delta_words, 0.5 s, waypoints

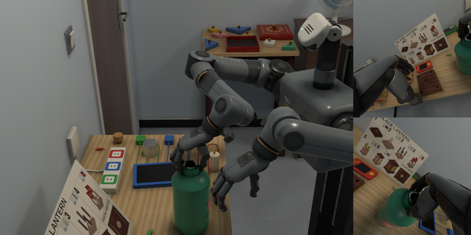R 14 810 1077, -3 100 -2, -100 -3 2, 43, tips 11 18 122, 26 77 124, 6 80 123, -15 71 121. L 121 729 853, 1 100 0, 97 -1 23, 70, tips 17 -4 123, 28 -90 125, 6 -90 125, -16 -90 121. Camera 1818, -2 51 86, 100 4 0

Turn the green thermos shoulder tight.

R up 2 tipaway 1 cw 1 tipright 2 open 5t500497500i500503500m500502501r500503500 L left 3 down 1 tipaway 0 open 1t500500500i500500500m500500500r500500500
